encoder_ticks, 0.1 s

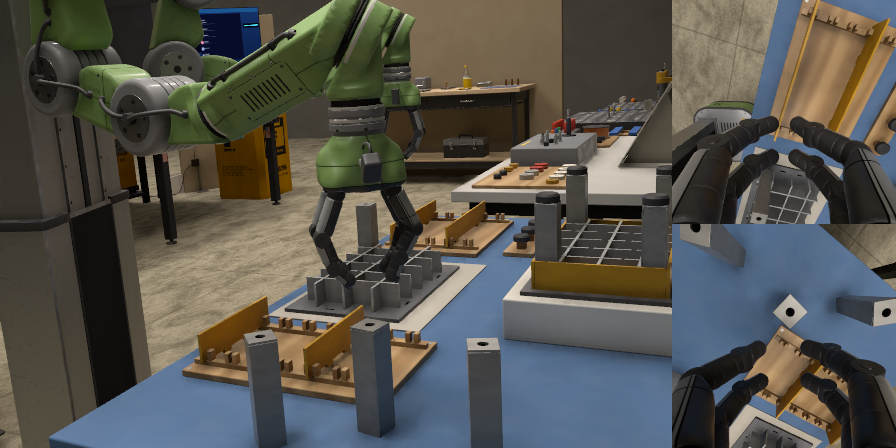R joints 22 -9 69 52 123 145 -100, 482 -360 165, 0 1 -100, -94 -34 0, 32, tips 19 -24 146, 18 24 147, -18 24 147, -18 -24 147. L joints 33 -17 80 50 117 151 -96, 425 424 195, 0 0 -100, 100 0 0, 10, tips 19 13 147, 18 -13 146, -18 -12 146, -18 13 147. Torso joints 797. Base. Camera 625 -1120 385, -22 95 -21, 98 21 -7
2303,1940,2832,2639,3443,3702,907,32,19,-24,146,18,24,147,-18,24,147,-18,-24,147,2428,1855,2963,2622,3382,3767,955,10,19,13,147,18,-13,146,-18,-12,146,-18,13,147,797,0,0,2048

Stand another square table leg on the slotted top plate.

2350,2006,2764,2619,3483,3644,909,32,19,-24,146,18,24,147,-18,24,146,-18,-24,147,2429,1855,2964,2622,3381,3767,954,10,19,12,146,18,-13,147,-18,-12,146,-18,12,147,797,0,0,2048
